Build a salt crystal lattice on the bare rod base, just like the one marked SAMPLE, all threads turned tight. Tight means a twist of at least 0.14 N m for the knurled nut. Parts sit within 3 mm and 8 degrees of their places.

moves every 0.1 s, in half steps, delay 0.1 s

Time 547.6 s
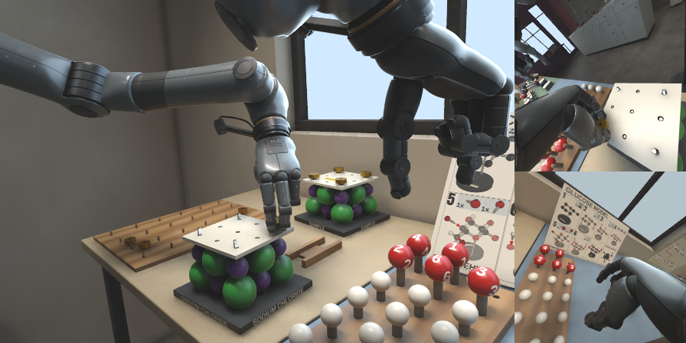C512 R540522332500600500597500524040t517508624i527584625m506544575r487540567e475440252 L502550393501600500489500599020t518471623i525435625m506435624r487458557e415492433

L500500502500440502500t500501500i500497500m500497500
L498502502500412500500t500502500i500497500m500497500
L496502498500400500500e426554529
L497500494500394500500
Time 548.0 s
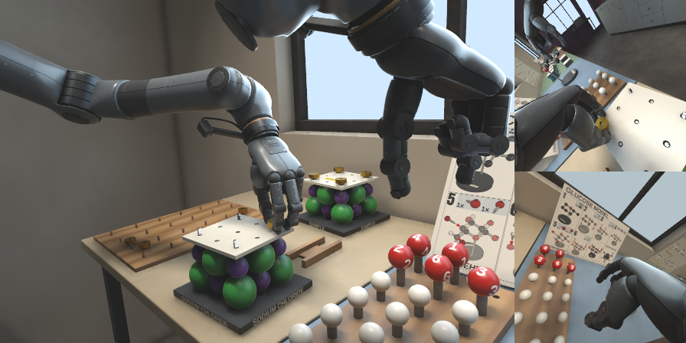C512 R540522332500600500597500524040t517508624i527584625m506544575r487540567e475440252 L502550394500600501445499584025t518473623i525432625m506432624r487458557e408495439

L499498494500392500500e448564484
L502500496500392498500
L502502496500390498500r500501504
L502502498502388500500t499501500r500501505
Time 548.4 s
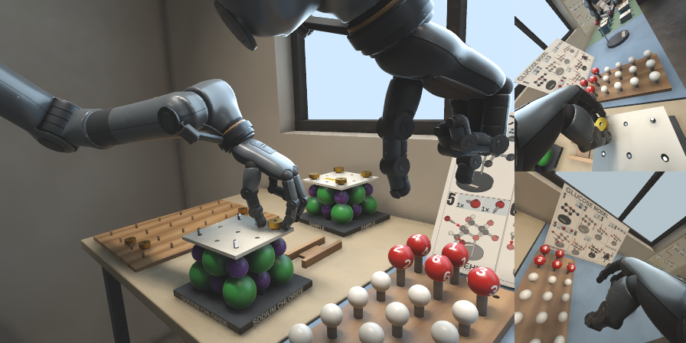C512 R540522332500600500597500524040t517508624i527584625m506544575r487540567e475440252 L502550393500600500402500519026t518474623i525431625m506431624r487458557e397508437

L502500498502388500500t499495500i499506500m500505500r500501509e524536426
L502500498502388500500t499496500e544510434
L502500498502398500500t500496500m500505500
L500500500504420502500m500501499
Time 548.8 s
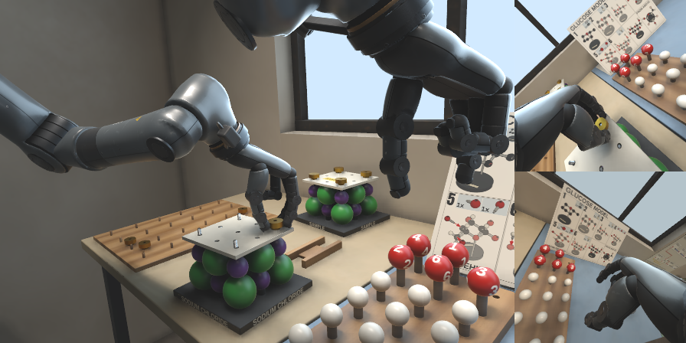C512 R540522332500600500597500524040t517508624i527584625m506544575r487540567e475440252 L502550393500600499419500442021t516472624i525435625m506434625r487460566e401516423

L498500500502446502500t501491498i500504499m500505498r500500499
L498500500502474502500t502485495i499507497m500508496r500500497
Lt502483495i499508497m500509497
Lt502486496i499508498m500510497r500500497
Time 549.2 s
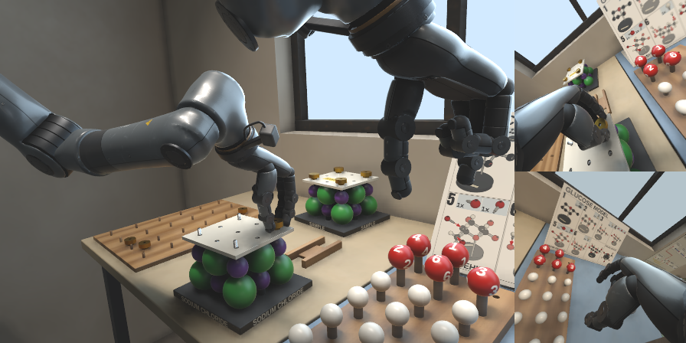C512 R540522332500600500597500524040t517508624i527584625m506544575r487540567e475440252 L503550393500600500441500419017t517469623i525437625m506434624r487459564e407516412

Lt501485496i499509498r500500497
L496498502500504500500t502478492i499512496m500513495
L496498502500512500500t502476492i499513496r500500497e494498519
L496500502500526500500t502476491m500513494
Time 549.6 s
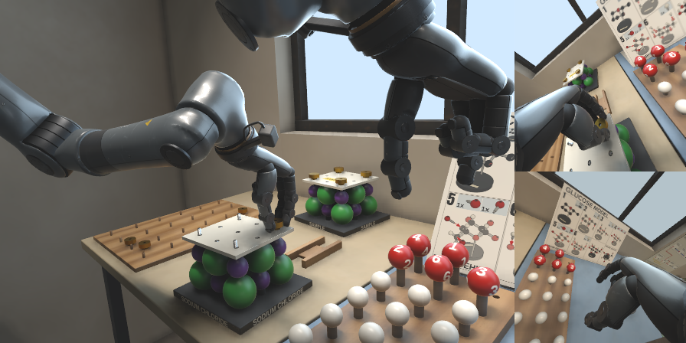C512 R540522332500600500597500524040t517508624i527584625m506544575r487540567e475440252 L502550393500600500440500420016t517469623i525437625m506435625r487459561e407516412

L496500502500540500500r500499497
L496500502500548500500
L496500502500550500500
L496500502500552500500r500499498
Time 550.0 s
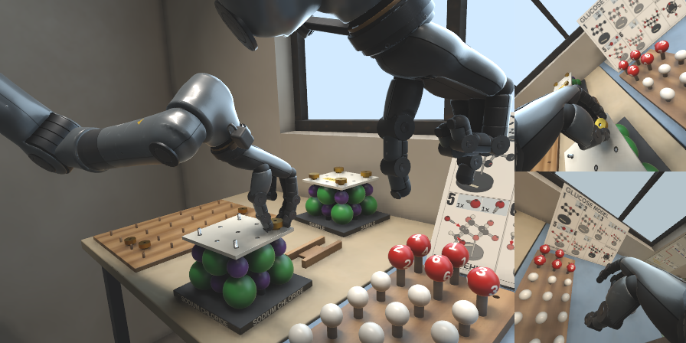C512 R540522332500600500597500524040t517508624i527584625m506544575r487540567e475440252 L502550393500600500419500441016t517469623i525437625m506435624r487458558e403516419

L496498502500552500500e480488546
L496498504500552500500
L496500504500552500500
L498498504500552500500
